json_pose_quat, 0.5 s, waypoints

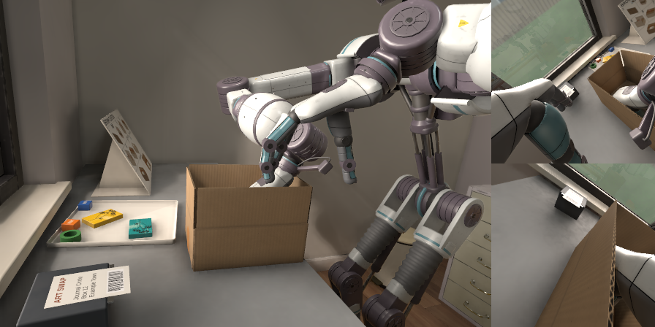R 559 134 835, -13 0 -99, 99 -5 -13, 30, tips 22 29 153, 30 76 154, 6 84 154. L 555 292 1045, 1 -1 -100, -97 26 -1, 119, tips 21 14 152, 30 -130 154, 6 -130 155. Base. Camera 827 718 1177, -33 -91 -25, -95 32 7
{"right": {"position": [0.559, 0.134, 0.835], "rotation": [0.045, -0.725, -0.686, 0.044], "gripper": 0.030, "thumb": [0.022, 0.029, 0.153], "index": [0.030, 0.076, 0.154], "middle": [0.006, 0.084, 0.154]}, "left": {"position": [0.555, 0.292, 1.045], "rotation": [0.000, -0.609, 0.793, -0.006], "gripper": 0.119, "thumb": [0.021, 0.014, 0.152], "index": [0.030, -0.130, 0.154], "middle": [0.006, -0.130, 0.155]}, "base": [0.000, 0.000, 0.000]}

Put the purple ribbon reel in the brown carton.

{"right": {"position": [0.559, 0.134, 0.840], "rotation": [0.044, -0.725, -0.686, 0.045], "gripper": 0.034, "thumb": [0.022, 0.027, 0.153], "index": [0.030, 0.077, 0.154], "middle": [0.006, 0.085, 0.154]}, "left": {"position": [0.556, 0.292, 1.045], "middle": [0.006, -0.131, 0.155]}}
